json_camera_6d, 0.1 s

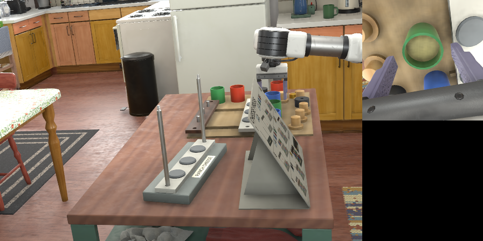R 342 -90 1909, 9 95 31, -97 2 24, 78. Base. Camera 1501, -10 -94 -31
{"arm": {"position": [0.342, -0.090, 1.909], "rotation": [-0.217, 0.325, -0.920, -0.972, 0.019, 0.236], "gripper": 0.078}, "base": [0.000, 0.000, 0.000]}

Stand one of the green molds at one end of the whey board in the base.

{"arm": {"position": [0.344, -0.069, 1.915], "rotation": [-0.217, 0.325, -0.920, -0.972, 0.018, 0.236], "gripper": 0.078}, "base": [0.000, 0.000, 0.000]}
